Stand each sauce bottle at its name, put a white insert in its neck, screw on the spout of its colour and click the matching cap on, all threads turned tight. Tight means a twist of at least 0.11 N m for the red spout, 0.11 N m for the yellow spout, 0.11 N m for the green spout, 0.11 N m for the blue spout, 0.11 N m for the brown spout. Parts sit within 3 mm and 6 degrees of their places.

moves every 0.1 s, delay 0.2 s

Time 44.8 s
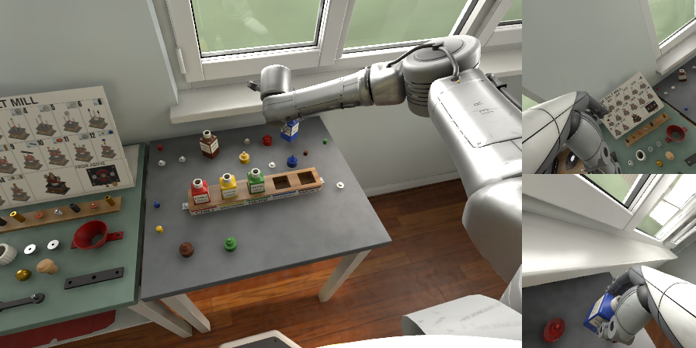C551 R523637413500600501561499579038t514522634i526576636m507576635r489546561e578553346 L352542296500600500522500403104t509510633i525388635m507387635r489387631e346549205 E487551

R493493458499476500500t502522495e526488492
R493493457499476500500t502522495
R493492457499477501500t502522495
R494493456499477500500t502522495
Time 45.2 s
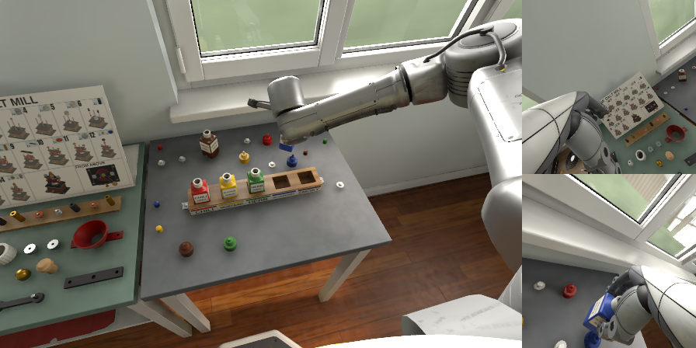C551 R520634396500600501532499595038t514522634i526576636m506576635r489547560e590548342 L352543296500600500522500403104t509510633i525388635m507387635r489387631e346549205 E487551

R494493457499476500500t502522495
R494494457499476500500t502522495e519493491
R493495457499476501500t502522495e517492491
R494501463499480501500t502522495
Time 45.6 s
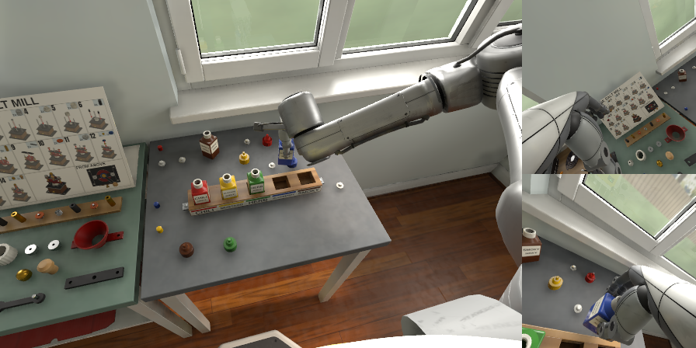C551 R517631379501600501499499600038t514522634i526576636m506576635r489547560e599546339 L352543296500600500522500403104t509510633i525388635m507387635r489387631e346549205 E487551

R496513475499486501500t502522495
R499517487499493500500t502522495
R500510495500497500500t502522495
Rt502522495
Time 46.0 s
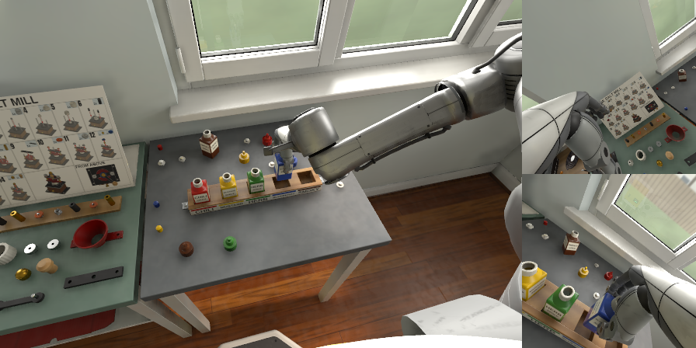C551 R515634368500600500479500598038t514522634i526576636m506576635r489547560e602548337 L352542297500600500522500403104t509510633i525388635m507387635r489387631e346548205 E487551

Rt502522495
R501499498t502522495
R501503499t502522495
R501509501t502522495
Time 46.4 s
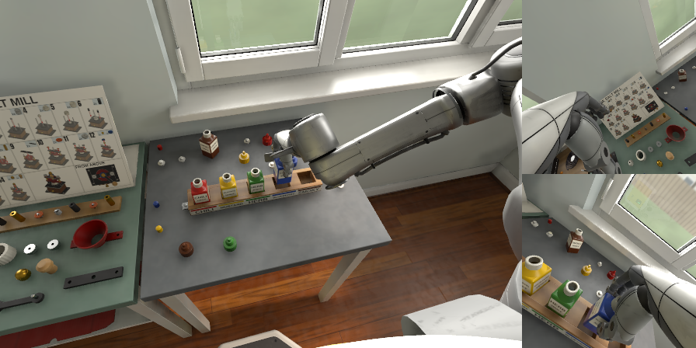C551 R515635368500600500478500598038t514522634i526576636m506576635r489547560e602548337 L352542297500600500522500403104t509510633i525388635m507387635r489387631e346548205 E487551

R500513501499501500500t502522495
R501513500t502522495
R501513500t502522495
R501514500t502522495e497509501
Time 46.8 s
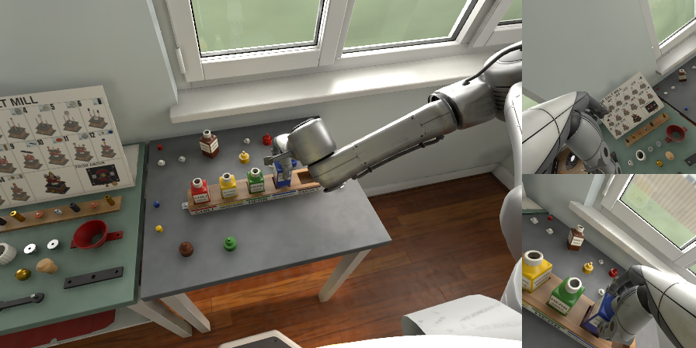C551 R514640368500600499479501598038t514522634i526576636m506576635r489547560e601552337 L352542297500600500522500403104t509510633i525388635m507387635r489387631e346548205 E487551

R501514499t502522495e496510501
R501511499t502522495e496508501
R501508499t502522495e499507500
R501503499t502522495e499504500
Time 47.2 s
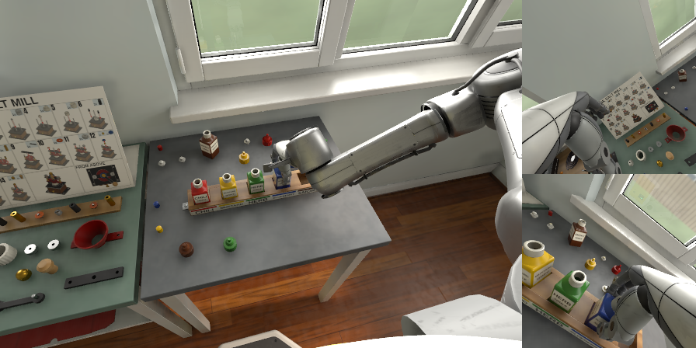C551 R514646368500600499479501598038t514522634i526576636m506576636r489547560e600556337 L352542297500600500522500403104t509510633i525388635m507387635r489387631e346549205 E487551

Rt502523495e500502500
Rt502523495
Rt502523495
Rt501512498i499494499m500495498
R501501499t500501500i500500501m500499500
R501500499t500499500i500501500m500501500
R502499499
R502491499
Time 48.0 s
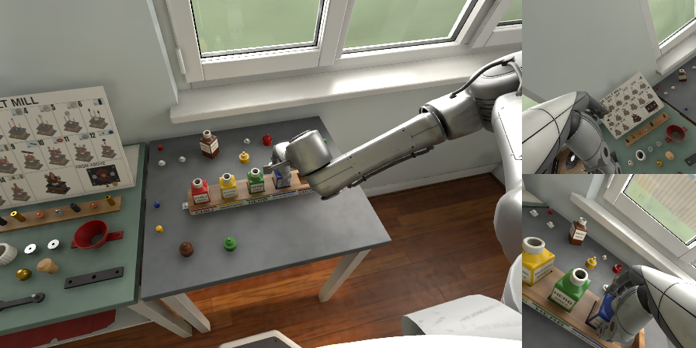C551 R514646369500600500479500598041t513519634i526576636m507576635r489547560e600556337 L352542297500600500522500403104t509510633i525388635m507387635r489387631e346548205 E487551

R501477499t500501500e503484500
R501461499t500497500i500504500m500504500e504471500
R501450499t499494500i500510500m500510500r500498504e506463499
R496448503500502500500t499493500i500510500m500511500r500497507e499465500
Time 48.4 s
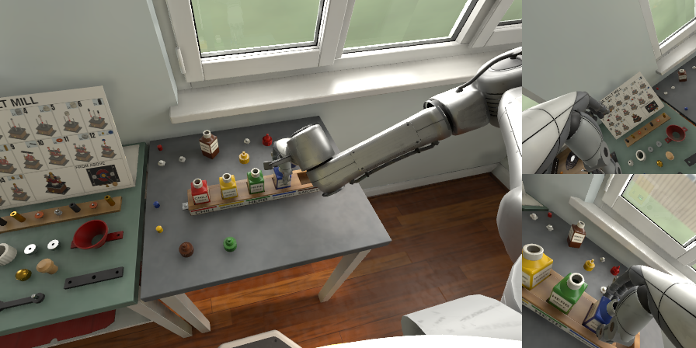C551 R514638368500600500479500598043t513518634i526578636m507578636r489547560e601550337 L352542296500600500522500403104t509510633i525388635m507387635r489387631e346548205 E487551

R485453509500505500500t500497500i500506500m500506500r500497507e484469507
R473464517500510500500t500501500r500499506
R461474524500514500500m500499500r500499504
R456483527500516500500r500500503
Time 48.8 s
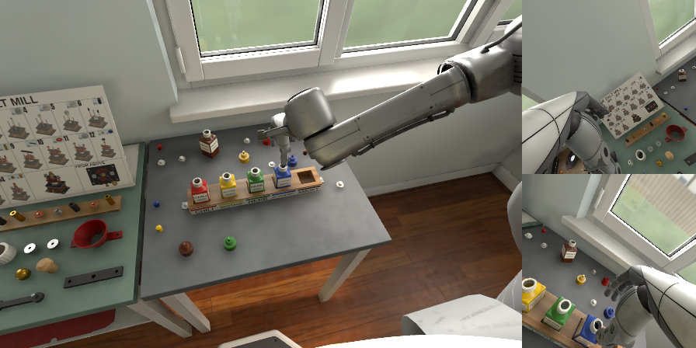C551 R509620372499600500486500599058t512513634i526587636m507588636r489544568e597538339 L352542297500600500522500403104t509510633i525388635m507387635r489387631e345548205 E487551

R454483528500517500500r500500502e441494519
R455483528501517500500
R455482528501517500500
R455482528501517500500
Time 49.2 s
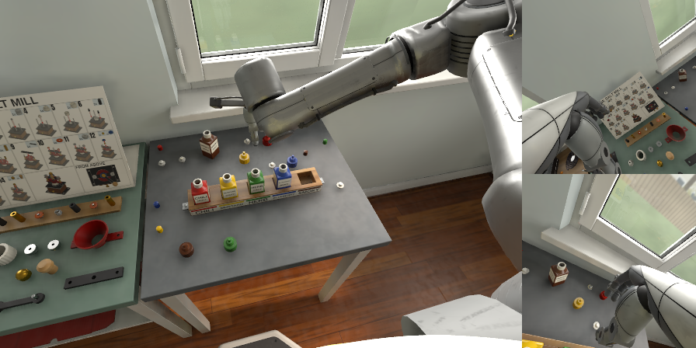C551 R491613384499600499509501600056t513515634i526587636m507587636r489544571e574535347 L352542296500600500522500403104t509510633i525388635m507387635r489387631e346548205 E487551

R455483529501517500500
R455484529501517500500e432501500
R455483529501516500500e430501495
R459490526501515500500e432507491
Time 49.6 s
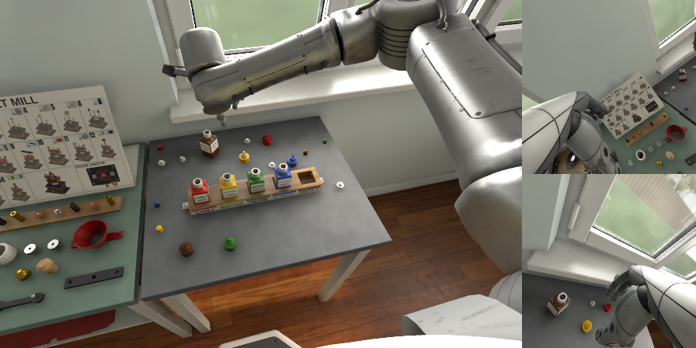C551 R472606396500600499533501594056t513515634i526587636m507587636r489544571e549536349 L352542296500600500522500403104t509510633i525388635m507387635r489387631e346548205 E487551

R465502522502513500500e437517488
R477518515502509500500e454523489
R491535507e474528493
R500544502e487529496
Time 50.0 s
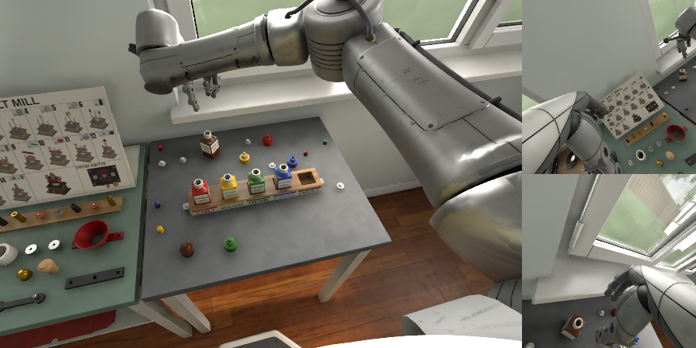C551 R457608405500600499550501587056t513515634i526587636m507587636r489544571e526541345 L353543296500600500522500403104t509510633i525388635m507387635r489387631e347549205 E487551

R503547501
R502542500
R502539499
R501527498
